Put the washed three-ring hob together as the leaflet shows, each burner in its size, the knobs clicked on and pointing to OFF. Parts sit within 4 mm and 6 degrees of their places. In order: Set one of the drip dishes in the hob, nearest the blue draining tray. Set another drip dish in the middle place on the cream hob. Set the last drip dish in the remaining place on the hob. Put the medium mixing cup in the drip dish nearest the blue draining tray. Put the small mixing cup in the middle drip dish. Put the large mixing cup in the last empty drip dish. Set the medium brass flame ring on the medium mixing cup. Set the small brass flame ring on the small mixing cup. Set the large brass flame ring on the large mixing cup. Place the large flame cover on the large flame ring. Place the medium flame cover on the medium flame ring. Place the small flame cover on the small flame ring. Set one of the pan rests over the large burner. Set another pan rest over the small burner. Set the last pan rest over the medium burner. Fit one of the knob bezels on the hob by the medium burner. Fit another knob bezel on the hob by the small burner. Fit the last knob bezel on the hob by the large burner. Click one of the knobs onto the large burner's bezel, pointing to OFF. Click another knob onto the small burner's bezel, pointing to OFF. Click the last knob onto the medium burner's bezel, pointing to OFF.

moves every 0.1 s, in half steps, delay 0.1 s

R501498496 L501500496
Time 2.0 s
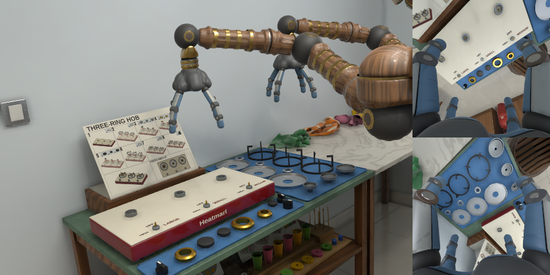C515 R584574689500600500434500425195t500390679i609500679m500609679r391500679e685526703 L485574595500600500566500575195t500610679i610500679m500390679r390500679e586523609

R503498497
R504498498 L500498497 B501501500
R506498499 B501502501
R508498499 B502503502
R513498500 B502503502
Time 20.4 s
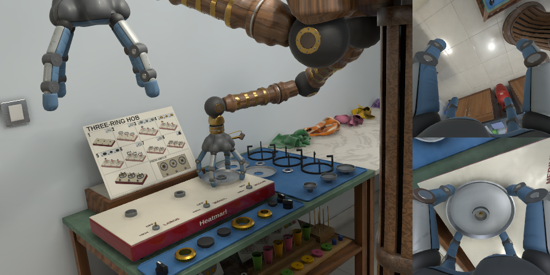C515 R502644645500600500463500407153t500411680i586499679m500585679r414499679e601564678 L453521431500600500551500586195t500610679i610500679m500390679r390500679e474465530

Rt500499500i501500500m500501500r499500500
Rt500498500i501500500m500502500r498500500
Rt500497500i502500500m500502500r498500500
Rt500492500i509501500m500510500r491500500
Rt500494500i509501500r490501500
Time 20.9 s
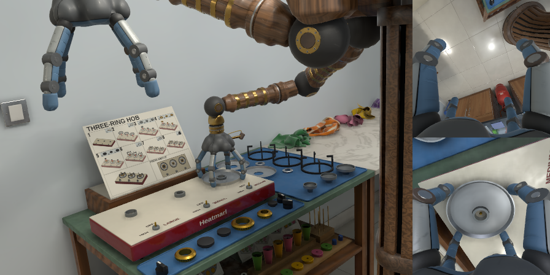C515 R502643645500600500463500407160t500408680i589499679m500588679r411499679e601564678 L453521431500600500551500586195t500610679i610500679m500390679r390500679e474464530

Rt500496499i506501499r493501499
Rt500500499
R503494500i500501500
R506478505
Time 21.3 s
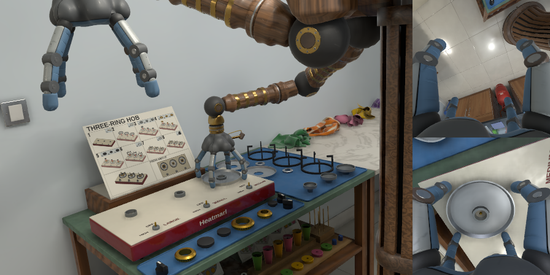C515 R502643645500600500463500407173t500403679i597500679m500596679r403500679e601564678 L453521431500600500551500586195t500610679i610500679m500390679r390500679e474464530

R514462514
R530462533e529474518
R548470552
R559482567
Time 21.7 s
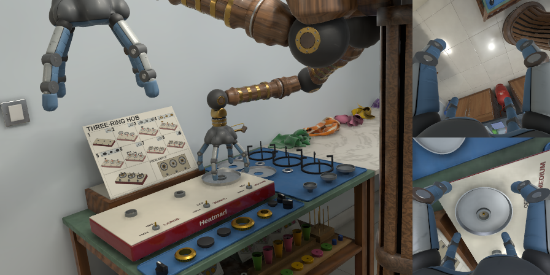C515 R506636651500600500463500407173t500403679i597500679m500596679r403500678e605560680 L453521431500600500551500586195t500610679i610500679m500390679r390500679e474464530

R565494572
R567498576
R567500576e569482510
R567500576
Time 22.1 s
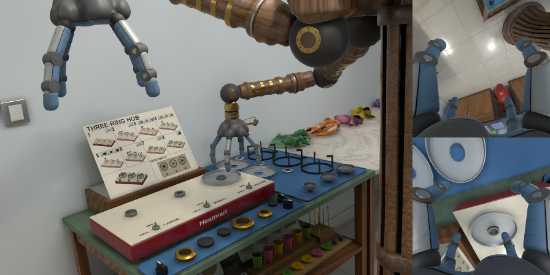C515 R520635667500600500464500407173t500403679i597500679m500596679r403500678e622557683 L453520431500600500551500586195t500610679i610500679m500390679r390500679e474464530

R567502573
R565514572
R562530569
R557542563
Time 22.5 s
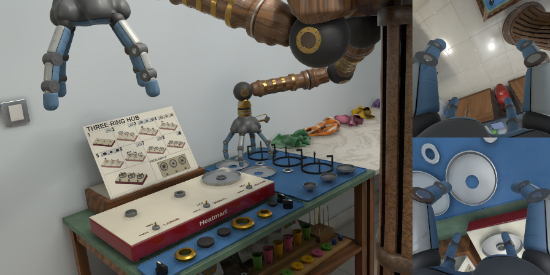C515 R535638684500600500464500407173t500403679i597500679m500596679r403500678e637554684 L453520431500600500551500586195t500610679i610500679m500390679r390500679e474464530

R548548555e530506491
R535546539
R521538522
R511520506
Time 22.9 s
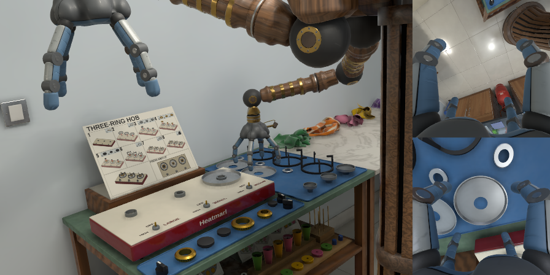C515 R544648695500600499464499407173t500403679i597500679m500596679r403500678e645556681 L453520431500600500551500586195t500610679i610500679m500390679r390500679e474464530

R504504498
hold
hold
hold
R500518497
